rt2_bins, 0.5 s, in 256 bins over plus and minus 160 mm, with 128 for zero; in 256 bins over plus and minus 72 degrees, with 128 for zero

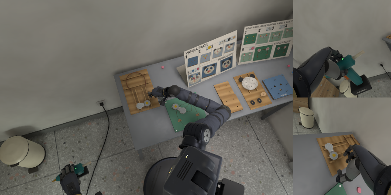R 358 -466 86, 3 14 -99, 97 -23 0, 35, tips 15 13 111, 15 81 111, 6 44 74, -10 40 66, -22 39 59. L 578 135 312, 42 -38 -83, -62 55 -56, 35, tips 15 -25 124, 21 -74 126, 4 -75 125, -12 -75 121, -27 -70 109. Base. Camera 197 81 1440, 15 -37 -92, -94 -35 -1

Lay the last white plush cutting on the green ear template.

0 159 134 108 128 128 74 163 128 128 128 128 128 128 128 128 128 128 128 128 128 128 128 128 128 128 128 128 128 200 128 128 128 128 128 128 128 128 128 128 128 128 128 128 128 128 128 128
